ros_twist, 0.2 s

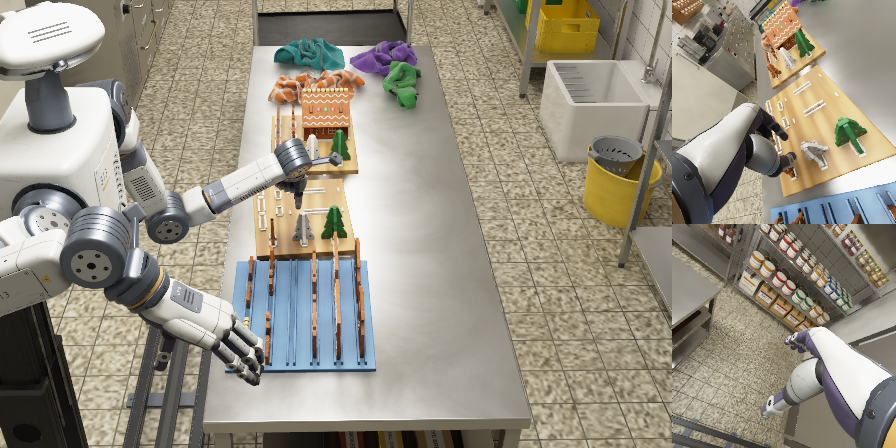R 365 -507 1430, 0 0 -100, 100 0 0, 96, tips 15 -12 123, 21 106 124, 4 106 125, -13 107 122, -28 104 102. L 443 487 996, 1 3 -100, 14 -99 -3, 10, tips 15 -28 124, 15 -65 125, 6 -43 73, -10 -41 65, -21 -39 59. Base. Camera 511 -1254 2189, 1 81 -59, 100 -1 1

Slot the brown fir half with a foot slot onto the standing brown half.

right_twist: {linear: {x: 0.000, y: 0.000, z: 0.000}, angular: {x: 0.00, y: 0.00, z: 0.00}}
right_gripper: {position: 0.096}
right_thumb: {thumb_x: 0.000, thumb_y: 0.000, thumb_z: 0.000}
right_index: {index_x: 0.000, index_y: 0.000, index_z: 0.000}
right_middle: {middle_x: 0.000, middle_y: 0.000, middle_z: 0.000}
right_ring: {ring_x: 0.000, ring_y: 0.000, ring_z: 0.000}
right_little: {little_x: 0.000, little_y: 0.000, little_z: 0.000}
left_twist: {linear: {x: -0.002, y: 0.000, z: 0.031}, angular: {x: 0.00, y: 0.00, z: 0.00}}
left_gripper: {position: 0.011}
left_thumb: {thumb_x: 0.000, thumb_y: 0.000, thumb_z: 0.000}
left_index: {index_x: 0.000, index_y: 0.000, index_z: 0.000}
left_middle: {middle_x: 0.001, middle_y: -0.002, middle_z: 0.005}
left_ring: {ring_x: 0.000, ring_y: 0.000, ring_z: 0.000}
left_little: {little_x: 0.000, little_y: 0.000, little_z: 0.000}
cmd_vel: {linear: {x: 0.000, y: 0.000}, angular: {z: 0.00}}
